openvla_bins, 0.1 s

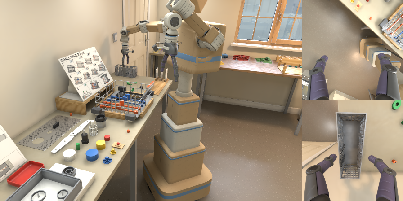R -247 -358 2119, -3 90 43, -31 40 -87, 83, tips 0 -50 146, 0 50 147. L 84 -127 1032, -3 90 43, -38 -41 83, 126, tips 0 75 146, 0 -74 147. Base. Camera 725, 3 -90 -43

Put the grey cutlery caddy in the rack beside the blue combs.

128 129 129 128 128 128 169 128 128 128 128 128 128 128 128 128 128 128 128 255 128 128 128 128 128 128 128 128 128
